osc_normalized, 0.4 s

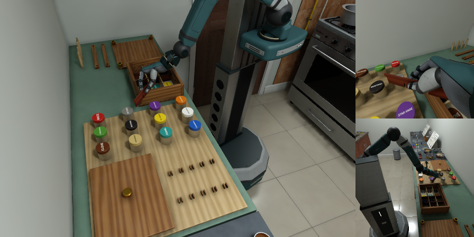R -75 -641 137, 37 -58 -72, -84 -54 0, 2, tips 15 37 125, 24 54 126, 7 54 126. Base. Camera 687 -1007 767, -58 42 -70, 58 82 1

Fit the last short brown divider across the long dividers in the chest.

[-0.005, 0.000, -0.001, 0.000, 0.000, 0.000, 1.00, 0.000, 0.000, 0.000, 0.000, 0.000, 0.000, 0.000, 0.000, 0.000, 0.407, -0.026, -0.217]
